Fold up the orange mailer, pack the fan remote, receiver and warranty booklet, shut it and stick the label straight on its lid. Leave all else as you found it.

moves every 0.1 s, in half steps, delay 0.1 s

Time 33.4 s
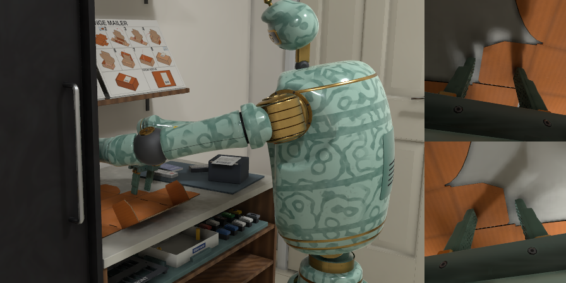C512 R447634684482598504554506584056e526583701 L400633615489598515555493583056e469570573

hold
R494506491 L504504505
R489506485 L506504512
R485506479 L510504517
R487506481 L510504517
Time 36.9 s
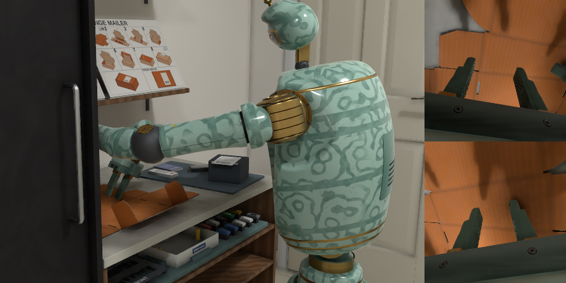C512 R428631659459588476546543578040e521581687 L409619629496596527556480581057e468569569

L516508539521502488500
R502504501500500500500 L506516536519502491494
L506522529516502492500
L509526521515502493496
R501502498 L511528518511500495500
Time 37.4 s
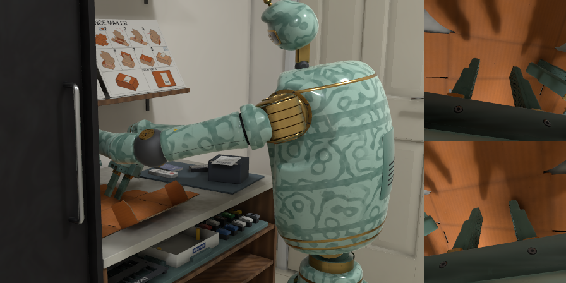C512 R428631659459588476545543578040e521581687 L413622639504590543554462575045e470572573

L511526515506500499500
L509520509503500500500
L505516504502500501500
L500508500
hold
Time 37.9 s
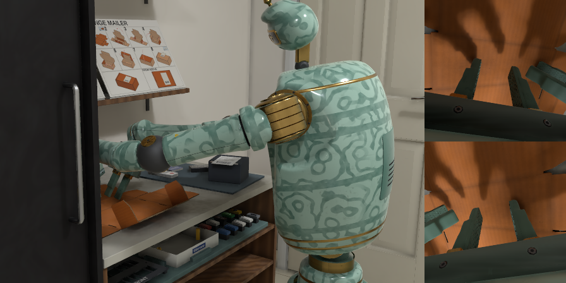C512 R428631659459588476545543578040e521581687 L415629642505588548554457573041e471576574

hold
hold
hold
R517496520508502493516 L489494475492498504516
R537486542515502486500 L474488447483498510500e489480475
R554480564523502482500 L462482423475498514500
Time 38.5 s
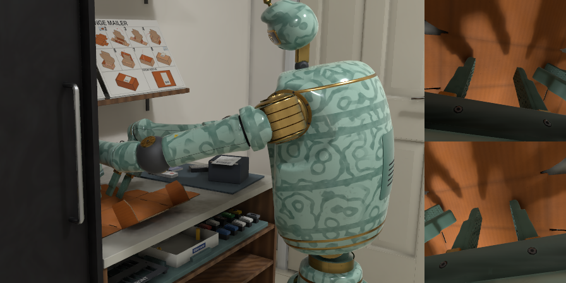C512 R430630661461590480547538579055e522582688 L413628639503590544554461575057e471576573

R562480575527502477500 L456482414469498515500
R561494576527504477500 L454496414468496514500
R554508572524504478500 L456512421471496513500
R543522556516502482500 L466522441479498509500
R529524538512500487500 L478526459485500507500
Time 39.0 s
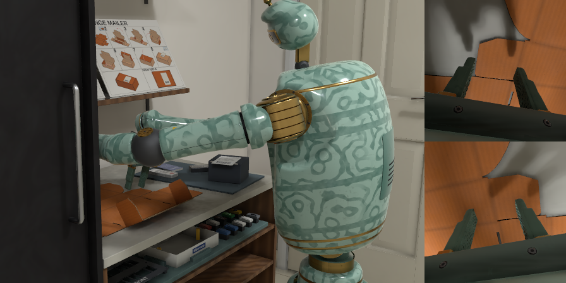C512 R445630680479598501554511584056e526582700 L402629617491598519555489583057e469570569

R514528518 L490528483492500504500
R505526506 L499528494
R501518498 L502518501
R500514497 L502508504
R496514492 L505506511
